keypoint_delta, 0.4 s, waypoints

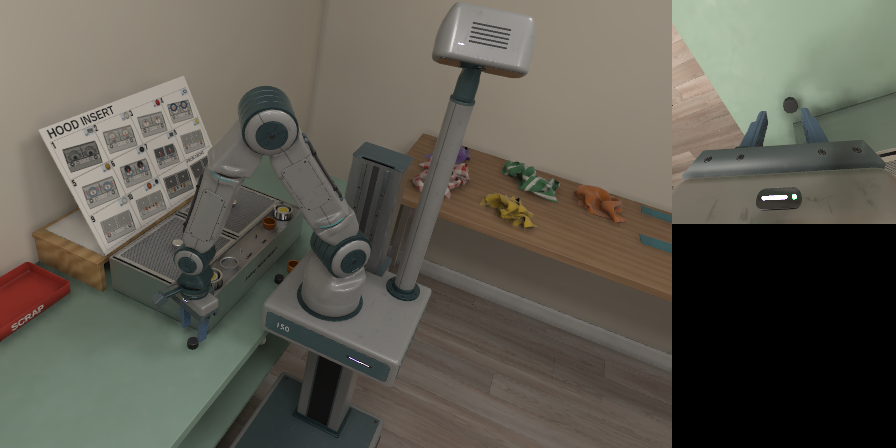R -189 921 849, 0 100 -1, -78 0 63, 48. Base. Camera 1834, 9 56 83, 99 -16 0

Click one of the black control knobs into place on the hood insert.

R493554513508500507497501490 B500500500
